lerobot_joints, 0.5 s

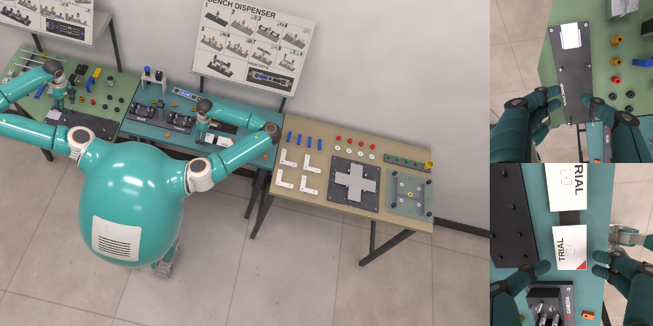R joints 108 74 -77 131 -90 82 82, 410 -168 836, 6 0 -100, -100 0 -6, 57, tips 0 -38 135, 12 36 137, -12 36 137. L joints 111 128 -72 133 -67 89 21, 314 406 948, 1 0 -100, 98 -18 1, 30, tips 0 24 146, 12 -23 146, -12 -23 146. Torso joints 370. Base. Camera -600 -367 2462, 49 -1 -87, 21 -97 13
{"right_j1.pos": 108.3, "right_j2.pos": 73.7, "right_j3.pos": -76.7, "right_j4.pos": 130.5, "right_j5.pos": -90.2, "right_j6.pos": 82.0, "right_j7.pos": 81.6, "right_grip.pos": 45, "right_thumb_x.pos": 0.0, "right_thumb_y.pos": -37.5, "right_thumb_z.pos": 135.3, "right_index_x.pos": 11.5, "right_index_y.pos": 36.5, "right_index_z.pos": 136.5, "right_middle_x.pos": -11.5, "right_middle_y.pos": 36.4, "right_middle_z.pos": 136.7, "left_j1.pos": 110.8, "left_j2.pos": 128.4, "left_j3.pos": -72.0, "left_j4.pos": 132.9, "left_j5.pos": -66.8, "left_j6.pos": 89.4, "left_j7.pos": 20.9, "left_grip.pos": 24, "left_thumb_x.pos": 0.0, "left_thumb_y.pos": 24.1, "left_thumb_z.pos": 145.8, "left_index_x.pos": 11.5, "left_index_y.pos": -23.3, "left_index_z.pos": 146.5, "left_middle_x.pos": -11.5, "left_middle_y.pos": -23.3, "left_middle_z.pos": 146.5, "t1.pos": 370.3, "forward.pos": 0.0, "left.pos": 0.0, "turn_left.pos": 0.0}

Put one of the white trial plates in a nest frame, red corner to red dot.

{"right_j1.pos": 108.1, "right_j2.pos": 75.5, "right_j3.pos": -76.0, "right_j4.pos": 127.3, "right_j5.pos": -84.6, "right_j6.pos": 83.2, "right_j7.pos": 76.5, "right_grip.pos": 46, "right_thumb_x.pos": 0.0, "right_thumb_y.pos": -37.6, "right_thumb_z.pos": 135.3, "right_index_x.pos": 11.5, "right_index_y.pos": 36.5, "right_index_z.pos": 136.6, "right_middle_x.pos": -11.5, "right_middle_y.pos": 36.3, "right_middle_z.pos": 136.7, "left_j1.pos": 110.8, "left_j2.pos": 128.4, "left_j3.pos": -72.0, "left_j4.pos": 132.9, "left_j5.pos": -66.8, "left_j6.pos": 89.5, "left_j7.pos": 20.9, "left_grip.pos": 24, "left_thumb_x.pos": 0.0, "left_thumb_y.pos": 24.0, "left_thumb_z.pos": 145.8, "left_index_x.pos": 11.5, "left_index_y.pos": -23.3, "left_index_z.pos": 146.0, "left_middle_x.pos": -11.5, "left_middle_y.pos": -23.3, "left_middle_z.pos": 146.0, "t1.pos": 370.3, "forward.pos": 0.0, "left.pos": 0.1, "turn_left.pos": 0.0}
